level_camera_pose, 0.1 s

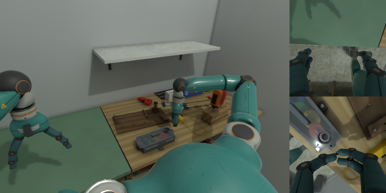R 175 540 684, -1 100 1, 17 -1 99, 1, tips 0 -11 130, 12 9 131, -12 5 130. L -318 396 347, 0 100 0, 89 0 46, 126, tips 0 75 145, 12 -74 147, -12 -74 147. Base. Camera 617, 1 48 88, 100 -2 0
R544635421499600501517499599001t500500500i500500500m500500500 L420599337500600500589500546126t500500500i500500500m500500500 B500500500

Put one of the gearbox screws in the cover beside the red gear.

R542637416499600500505500600001t500503498i500495498
